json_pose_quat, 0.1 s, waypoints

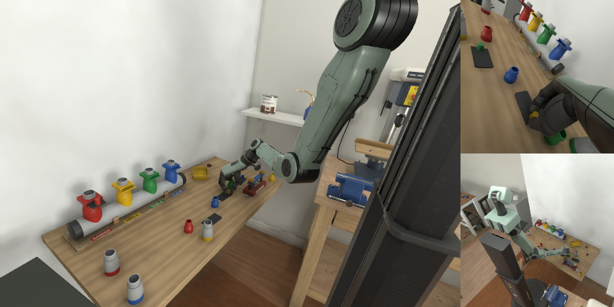R 465 -284 25, 0 0 -100, 91 41 0, 8, tips 20 41 149, 31 69 150, 8 67 150, -14 48 79. Base. Camera 120 588 610, 35 -85 -38, -90 -41 10
{"arm": {"position": [0.465, -0.284, 0.025], "rotation": [0.001, 0.543, 0.840, 0.000], "gripper": 0.008, "thumb": [0.020, 0.041, 0.149], "index": [0.031, 0.069, 0.150], "middle": [0.008, 0.067, 0.150], "ring": [-0.014, 0.048, 0.079]}, "base": [0.000, 0.000, 0.000]}

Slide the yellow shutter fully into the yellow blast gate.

{"arm": {"position": [0.464, -0.284, 0.025], "rotation": [0.002, 0.549, 0.836, -0.002], "gripper": 0.006, "thumb": [0.019, 0.041, 0.148], "index": [0.031, 0.066, 0.150]}}
